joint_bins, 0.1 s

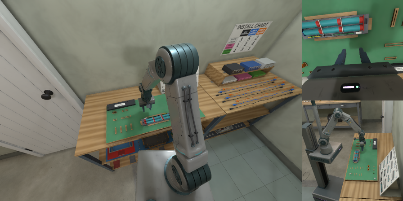R joints -20 29 3 117 -3 35 11, 471 172 86, 0 0 -100, -25 97 0, 41. Torso joints 551. Base. Camera 2 149 720, 66 -1 -75, -2 -100 0

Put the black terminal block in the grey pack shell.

119 132 128 119 128 133 137 96 128 128 128 128
